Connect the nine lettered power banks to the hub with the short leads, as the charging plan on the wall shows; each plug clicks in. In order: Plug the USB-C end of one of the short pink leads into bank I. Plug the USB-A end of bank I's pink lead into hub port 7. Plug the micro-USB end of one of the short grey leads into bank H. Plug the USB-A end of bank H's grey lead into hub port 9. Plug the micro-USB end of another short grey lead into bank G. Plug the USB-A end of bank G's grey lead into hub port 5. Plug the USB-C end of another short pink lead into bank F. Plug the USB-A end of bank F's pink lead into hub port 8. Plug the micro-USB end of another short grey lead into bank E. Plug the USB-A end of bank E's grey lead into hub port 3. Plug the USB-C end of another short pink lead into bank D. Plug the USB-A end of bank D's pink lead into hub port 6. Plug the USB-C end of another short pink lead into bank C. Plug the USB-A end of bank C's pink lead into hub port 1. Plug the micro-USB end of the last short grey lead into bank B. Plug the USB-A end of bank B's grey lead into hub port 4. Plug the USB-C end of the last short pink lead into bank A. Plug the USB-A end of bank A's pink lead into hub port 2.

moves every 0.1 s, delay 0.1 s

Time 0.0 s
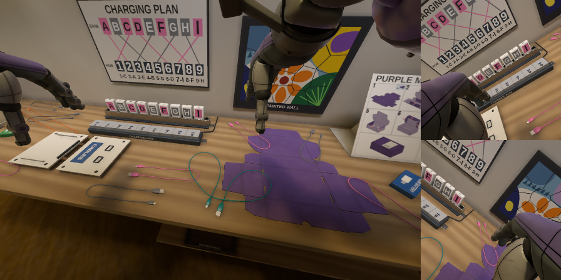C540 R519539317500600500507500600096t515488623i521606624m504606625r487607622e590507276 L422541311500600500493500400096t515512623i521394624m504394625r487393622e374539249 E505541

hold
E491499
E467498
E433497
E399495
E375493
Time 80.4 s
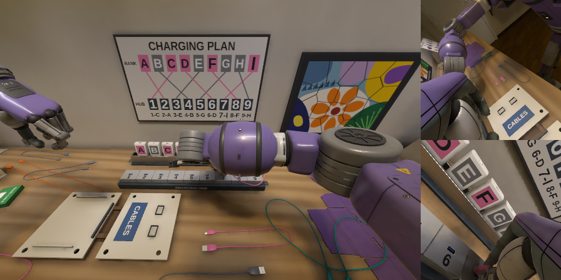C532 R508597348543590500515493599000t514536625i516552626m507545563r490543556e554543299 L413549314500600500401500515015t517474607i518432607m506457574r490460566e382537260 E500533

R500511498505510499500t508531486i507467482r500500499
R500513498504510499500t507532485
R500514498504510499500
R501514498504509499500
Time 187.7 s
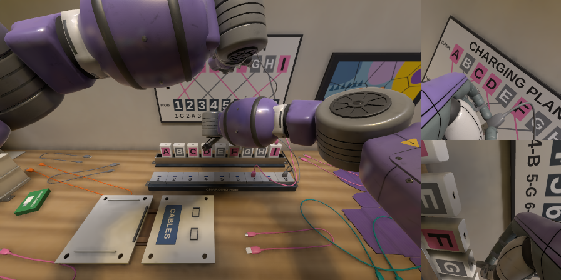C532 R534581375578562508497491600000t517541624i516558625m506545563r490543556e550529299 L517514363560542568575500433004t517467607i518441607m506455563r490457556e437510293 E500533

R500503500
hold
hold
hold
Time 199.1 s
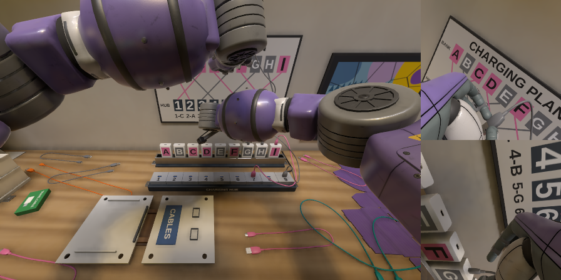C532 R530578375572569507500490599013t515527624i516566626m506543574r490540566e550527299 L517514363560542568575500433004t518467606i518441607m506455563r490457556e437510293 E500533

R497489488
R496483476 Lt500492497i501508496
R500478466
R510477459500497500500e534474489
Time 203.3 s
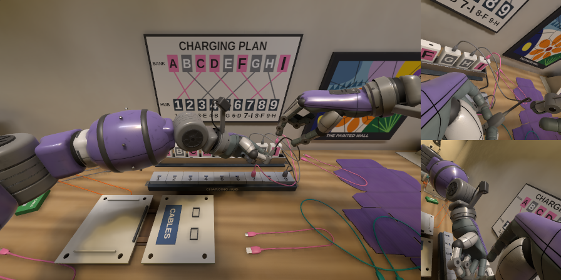C532 R541546323465591520421459545013t515527624i516566626m506543574r490540566e619528245 L535565324586534461477458412004t518467607i519441607m506455563r490457556e419543292 E500533

hold
R498505501t500501500
R496512503499501499500
R493519505e498498505
R491523506499501499500
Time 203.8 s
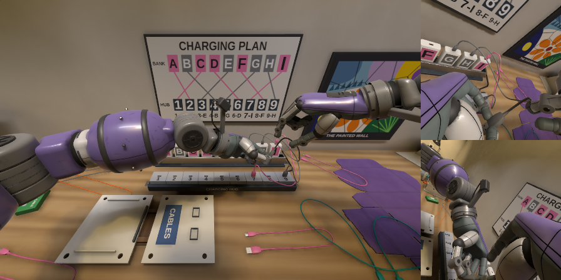C532 R540549324465592520421460546012t515528624i516566626m506543574r490540566e619528246 L535565324586534461477458412004t518467607i519441607m506455563r490457556e419543292 E500533

R491522505499500499500
R493520504
R495514503
R497509502
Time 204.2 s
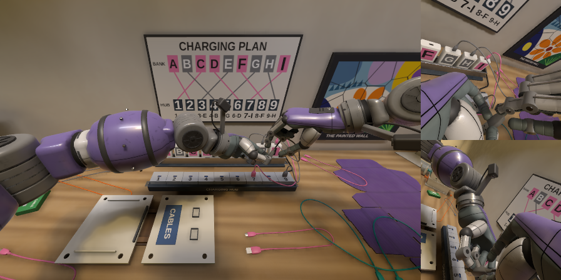C532 R537558326467592519420462547012t515528624i516566626m506543574r490540566e618528249 L535566324586534461477458412004t518467607i519441607m506455563r490457556e419544292 E500533

R498505501 L500500500
R499502500
hold
hold
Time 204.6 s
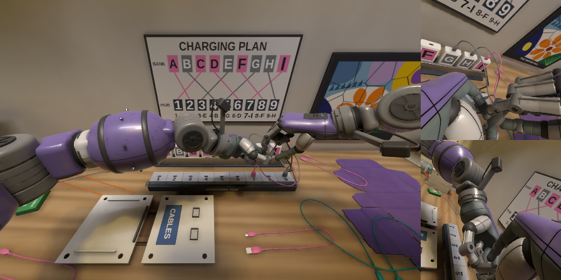C532 R536560327467592519420462547012t515528624i516566626m506543574r490540566e618529250 L535566324586534461477458412004t518467607i519441607m506455563r490457556e419544292 E500533

Rr500500501
hold
hold
hold
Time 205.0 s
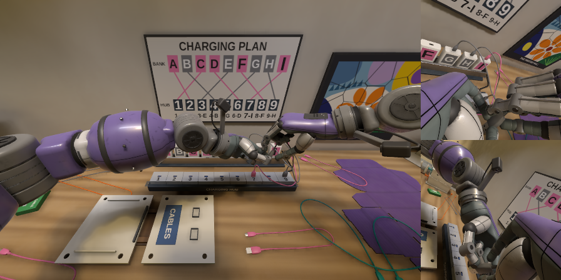C532 R536560327467592519420462547012t515528624i516566626m506543574r490540566e618529250 L535566324586534461477458412004t518467607i519441607m506455563r490457556e419544292 E500533

hold
hold
R499500500499500499500t500501500i500497499
R499500501499499498500t500505499i500493498m500500498r500500498
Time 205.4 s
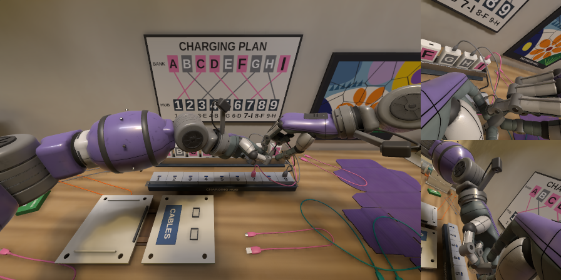C532 R536560327467592519420461547012t515528624i516566626m506543574r490540566e618529250 L535566324586534461477458412004t518467607i519441607m506455563r490457556e419544292 E500533

Rt500504500i500495500m499500500r500500499
hold
Rt500502501i500498501m500500501r500500501
Rt499503500i500495500
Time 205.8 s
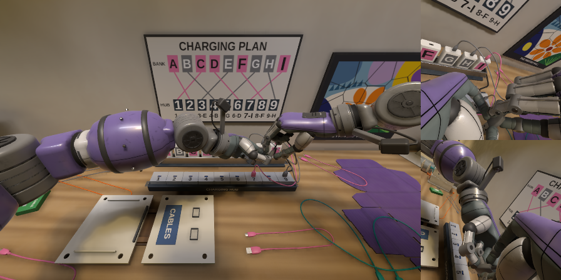C532 R536560327468593518419463546005t516532624i516561625m506543574r490540565e617528251 L535566324586534461477458412004t518467607i519441607m506455563r490457556e419544292 E500533

Rt499504500i500494500
Rt500505500i501494500
Rt500504500i501494500
Rt500501499i500497499
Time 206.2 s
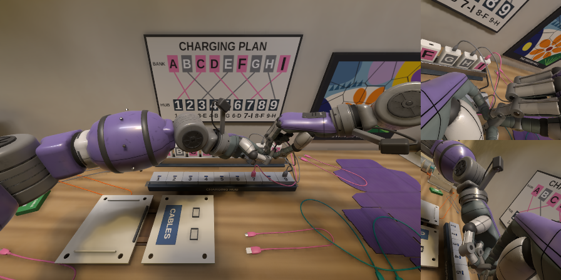C532 R536560327468593518419463546000t515535624i516556626m506543574r490540566e617528251 L535566324586534461477458412004t518467607i519441607m506455563r490457556e419544292 E500533

Rt501507498i501492497m500500499r500500499
Rt501512496i502486495m500500497r500500497
Rt501514496
Rm500500497r500500497 Lt500494498i501506497
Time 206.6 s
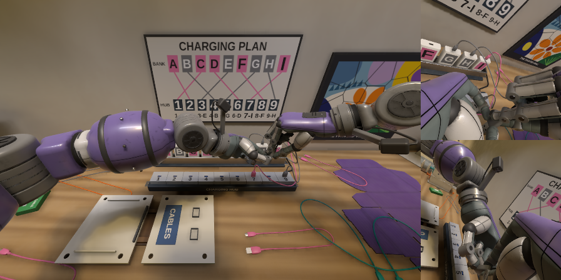C532 R536560327468593518419463546000t515534625i516552626m506543573r490540565e617528251 L536566324586534461477458412004t518467607i519441607m506455563r490457556e419544292 E500533

Rt501516496i502488496m500500497r500500497 Lt500498499i500502499
Rm500500497 Lt500501500i500499500
Rm500500497r500500497 Lt500502500
Lt500503501i500498500
